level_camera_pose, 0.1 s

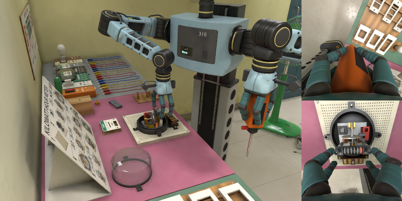R 42 519 955, -2 100 0, -32 0 95, 83, tips 18 -47 131, 19 53 131, -19 44 131, -19 -46 131. L 279 354 604, 0 100 0, -72 0 -69, 19, tips 19 17 130, 19 -18 130, -19 -17 130, -19 17 130. Base. Camera 612, -1 45 89, 100 1 0
R511630489498600500468500595083t500500500i500500500m500500500r500500500 L570588401500600500428500431019t500500500i500500500m500500500r500500500 B500500500

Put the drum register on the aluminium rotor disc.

R511632489498600500467500595068t500503500i500495501 L570588401500600500428500431005t499473486i502543468m502542469r502457468
